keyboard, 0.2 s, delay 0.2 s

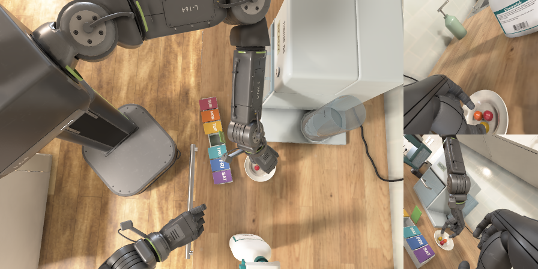R -13 724 -80, 39 88 26, 75 -47 47, 25, tips 13 13 90, 13 66 91, 5 37 62, -8 33 55, -18 33 50. L 180 854 45, 0 100 0, -77 0 64, 15, tips 13 -20 104, 13 -59 105, 5 -37 62, -8 -34 55, -18 -33 50. Camera 906, 1 99 16, 100 -1 0

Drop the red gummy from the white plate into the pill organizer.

L> d1 f10 s3
